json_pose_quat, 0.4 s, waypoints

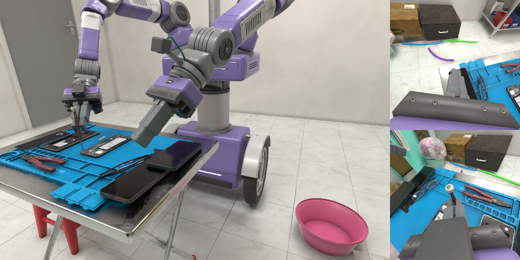R 662 -116 79, 67 50 -55, 59 -81 0, 8. L 753 169 121, 70 -31 -64, -40 -92 0, 0. Camera 1045 421 272, -84 -42 -35, -44 90 -4
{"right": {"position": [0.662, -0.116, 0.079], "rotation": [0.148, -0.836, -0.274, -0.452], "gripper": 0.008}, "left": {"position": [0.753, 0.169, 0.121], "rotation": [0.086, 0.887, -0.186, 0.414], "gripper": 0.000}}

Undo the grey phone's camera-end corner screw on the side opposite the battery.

{"right": {"position": [0.666, -0.121, 0.076], "rotation": [0.218, -0.782, -0.403, -0.424], "gripper": 0.000}}
